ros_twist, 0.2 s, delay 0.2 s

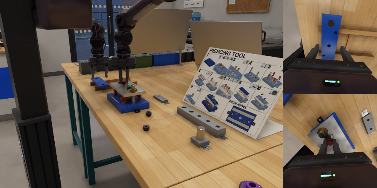R 325 17 109, -1 2 -100, 77 -64 -2, 19. L 333 315 69, 0 0 -100, 99 -17 0, 72. Base. Camera -219 -888 403, 55 77 -33, 81 -58 -1

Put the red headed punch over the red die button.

right_twist: {linear: {x: 0.000, y: 0.000, z: -0.014}, angular: {x: 0.00, y: 0.00, z: 0.00}}
right_gripper: {position: 0.029}
left_twist: {linear: {x: 0.000, y: 0.000, z: 0.000}, angular: {x: 0.00, y: 0.00, z: 0.00}}
left_gripper: {position: 0.072}
cmd_vel: {linear: {x: 0.000, y: 0.000}, angular: {z: 0.00}}
